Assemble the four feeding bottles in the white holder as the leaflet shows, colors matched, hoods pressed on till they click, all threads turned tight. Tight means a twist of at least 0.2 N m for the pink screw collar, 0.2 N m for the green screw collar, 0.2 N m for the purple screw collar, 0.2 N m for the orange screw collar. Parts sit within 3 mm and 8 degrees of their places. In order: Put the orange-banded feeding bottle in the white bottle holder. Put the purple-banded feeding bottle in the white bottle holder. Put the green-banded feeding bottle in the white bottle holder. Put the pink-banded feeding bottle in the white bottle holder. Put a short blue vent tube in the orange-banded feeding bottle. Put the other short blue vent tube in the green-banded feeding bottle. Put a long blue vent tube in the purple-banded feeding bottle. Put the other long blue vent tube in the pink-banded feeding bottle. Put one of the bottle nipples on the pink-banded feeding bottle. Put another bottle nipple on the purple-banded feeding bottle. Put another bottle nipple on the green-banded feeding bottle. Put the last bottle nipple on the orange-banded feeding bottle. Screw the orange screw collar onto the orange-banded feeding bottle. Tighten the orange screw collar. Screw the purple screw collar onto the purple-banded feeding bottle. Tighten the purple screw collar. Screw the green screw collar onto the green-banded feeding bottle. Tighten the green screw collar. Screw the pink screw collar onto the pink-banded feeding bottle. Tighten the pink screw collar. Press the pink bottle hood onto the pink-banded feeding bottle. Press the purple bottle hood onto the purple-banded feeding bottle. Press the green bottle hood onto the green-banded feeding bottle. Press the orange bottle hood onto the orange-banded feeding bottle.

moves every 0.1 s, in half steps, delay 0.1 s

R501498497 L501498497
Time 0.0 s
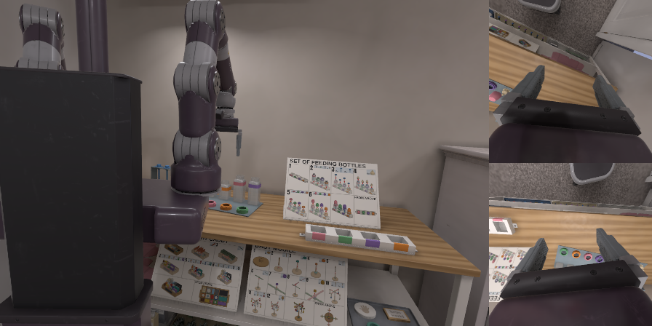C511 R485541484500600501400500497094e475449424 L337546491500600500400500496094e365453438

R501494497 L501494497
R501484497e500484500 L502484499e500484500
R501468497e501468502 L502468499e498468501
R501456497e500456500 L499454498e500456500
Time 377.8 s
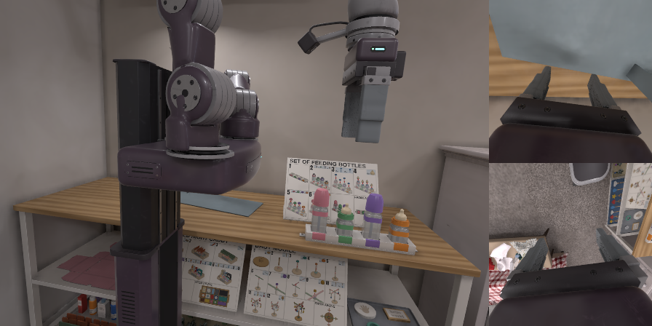C511 R545512349501600500519500598094e490421371 L480585594502600506407500537072e486480541

hold
hold
hold
B498500500
B491500500
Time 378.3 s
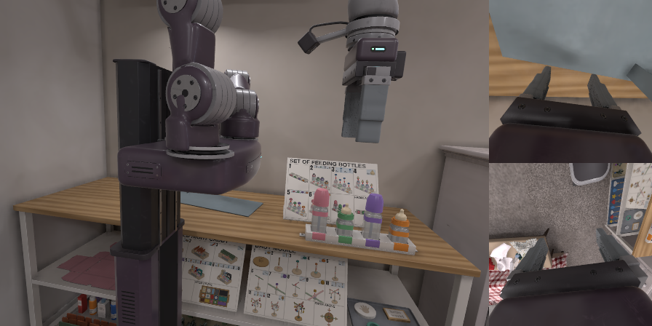C511 R545512349501600500519500598094e490421371 L480585594502600506407500537072e486480541

B480500500
B469501500
B459501500
B451501500
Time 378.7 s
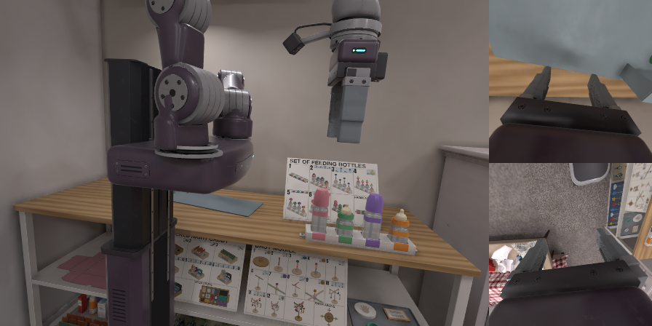C511 R539512350500600500519500598094e482421373 L474585595502600506407499537072e479480542

B444500500
B439501500
B436501500
B435501500
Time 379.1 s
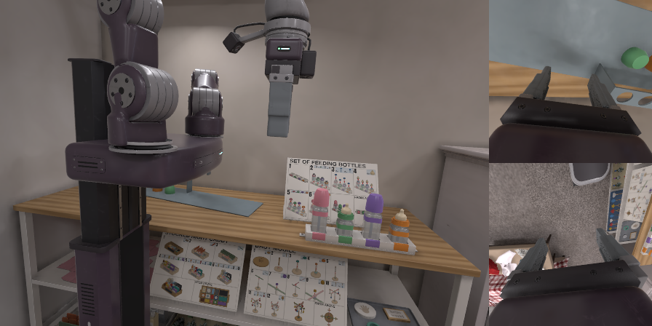C511 R513512355501600500519500598094e460421377 L447585601502600506407500537072e457480547

B436501500
B439501501
B443501501
B449500500
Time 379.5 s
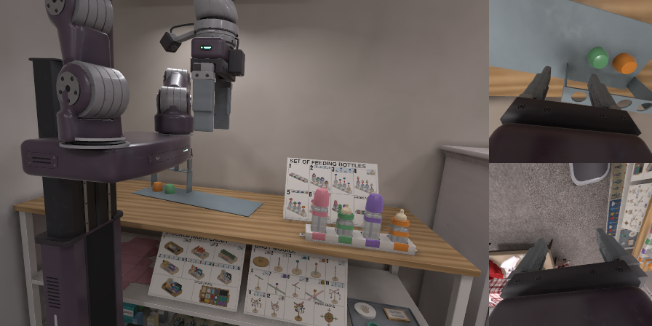C511 R486512361501600500519500598094e434421383 L420585606503600506407500537072e430480552

B456500500
B466500500
B476501500
B487501500
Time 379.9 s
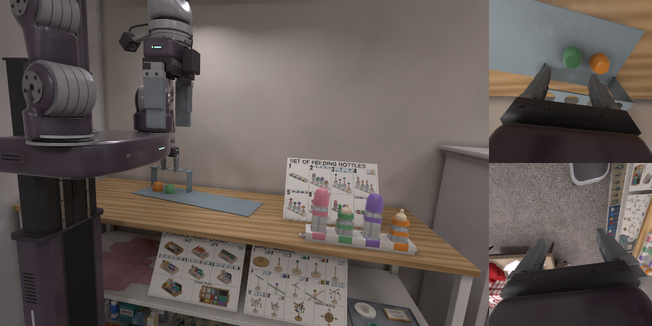C511 R470512364501600500519500598094e416421386 L405585609503600506407500537072e412479556

hold
hold
hold
hold
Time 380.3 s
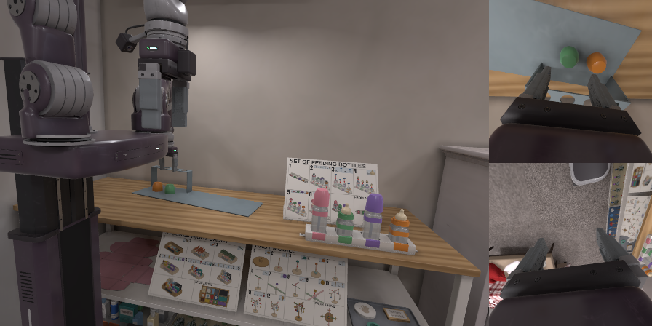C511 R468512364501600500519500598094e413421387 L403585610502600506407500537072e409479556

hold
hold
L502498499
hold
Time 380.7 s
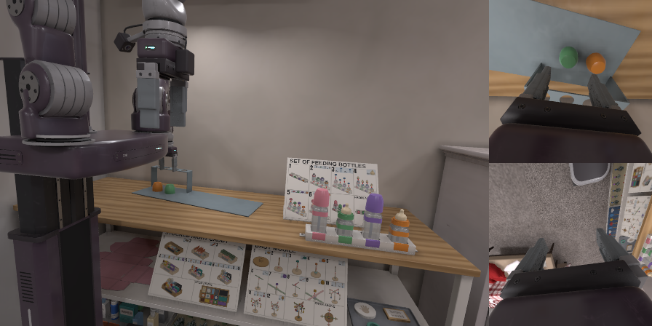C511 R467512364501600500519500598094e412421387 L402585610502600506407500537072e409480556

hold
hold
hold
hold
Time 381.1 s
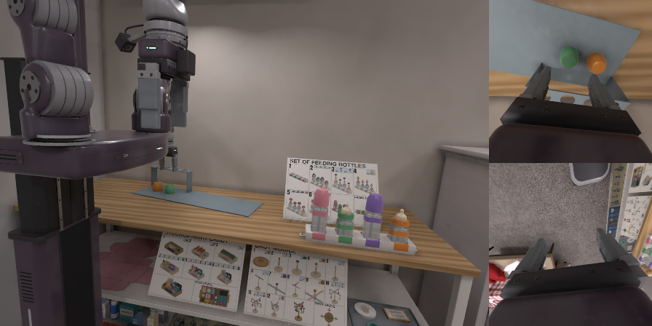C511 R468512364501600500519500598094e412421387 L402585610502600506407500537072e409480556

hold
hold
L503530498
L506564498
L508580497
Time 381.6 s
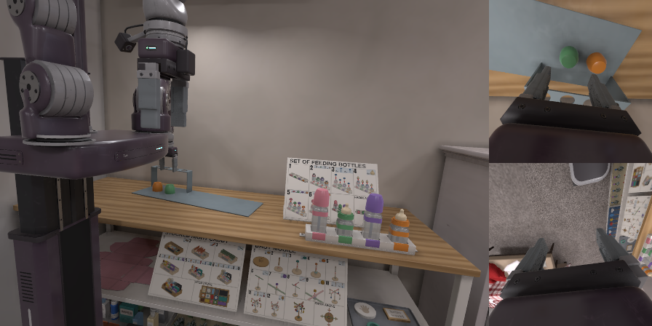C511 R468512364501600500519500598094e412421387 L402587610502600506407500537072e409481557

L504578500
L502574499
L501566497
L501554497
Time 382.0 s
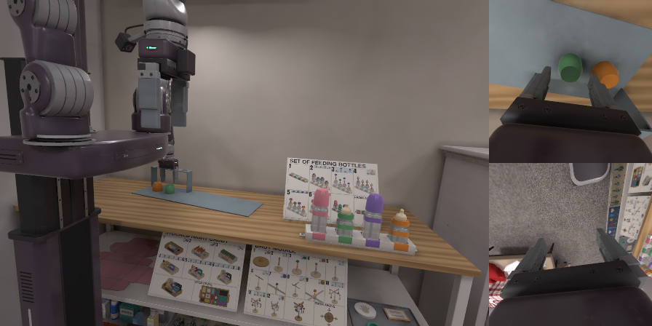C511 R468512365501600500519500598094e412421387 L403604610502600505407500537072e409496559

L501542497
L501530497
L500516500
L500506500
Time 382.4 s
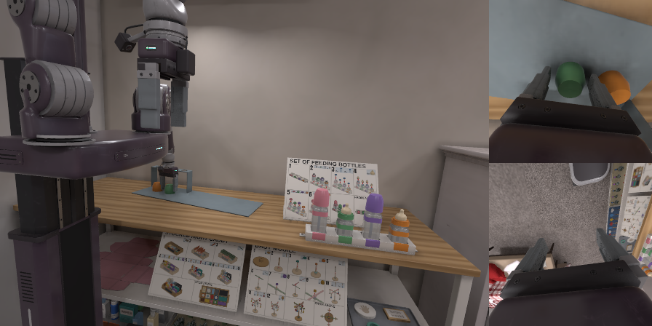C511 R468512364501600500519500598094e412421387 L403614610502600506407500537072e409506559

hold
hold
hold
L501498497500502500460
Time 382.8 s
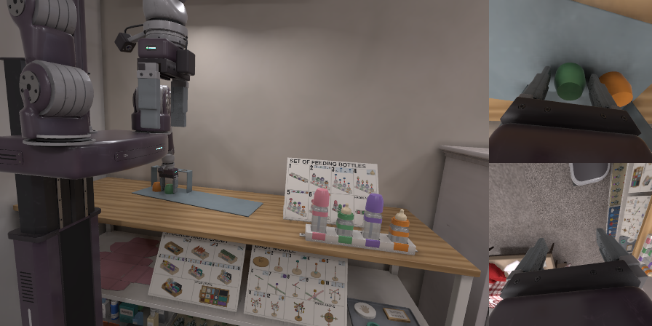C511 R468512364501600500519500598094e412421387 L403615610502600506407500537072e409507559

L501498497500502500460
L501498497500500500460
L502498499500500500490
L502480499500500500490
